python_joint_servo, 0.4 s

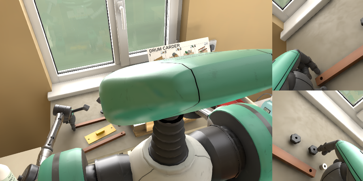R joints 73 8 -83 55 39 -59 59, 648 -10 883, 0 -2 -100, 100 -2 0, 96, tips 15 -12 123, 24 106 124, 6 106 125, -10 40 66, -21 39 59. L joints 45 27 -37 69 28 -60 23, 643 237 864, 0 1 -100, -100 -1 0, 17, tips 15 -24 125, 15 -70 125, 6 -43 74, -10 -40 66, -22 -39 60. Torso joints 317. Base. Camera -215 125 1655, 77 -22 -59, -31 -95 -5
right.servo_j([1.267, 0.147, -1.455, 0.956, 0.685, -1.031, 1.024])
right.gripper.move(0.096)
right.move_thumb(0.015, -0.012, 0.123)
right.move_index(0.024, 0.106, 0.124)
right.move_middle(0.006, 0.106, 0.125)
right.move_ring(-0.010, 0.040, 0.066)
right.move_little(-0.021, 0.039, 0.059)
left.servo_j([0.790, 0.477, -0.639, 1.209, 0.493, -1.054, 0.400])
left.gripper.move(0.017)
left.move_thumb(0.015, -0.024, 0.125)
left.move_index(0.015, -0.070, 0.125)
left.move_middle(0.006, -0.043, 0.074)
left.move_ring(-0.010, -0.040, 0.066)
left.move_little(-0.022, -0.039, 0.060)
torso.move(0.317)
base.move(0.000, 0.000, 0.000)

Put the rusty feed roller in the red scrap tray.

right.servo_j([1.272, 0.167, -1.440, 0.984, 0.743, -1.032, 0.935])
right.gripper.move(0.087)
right.move_thumb(0.015, -0.001, 0.124)
right.move_index(0.024, 0.096, 0.125)
right.move_middle(0.006, 0.098, 0.125)
left.servo_j([0.792, 0.478, -0.638, 1.214, 0.494, -1.060, 0.400])
left.gripper.move(0.018)
left.move_index(0.015, -0.069, 0.125)
left.move_middle(0.006, -0.044, 0.074)
left.move_little(-0.021, -0.039, 0.060)
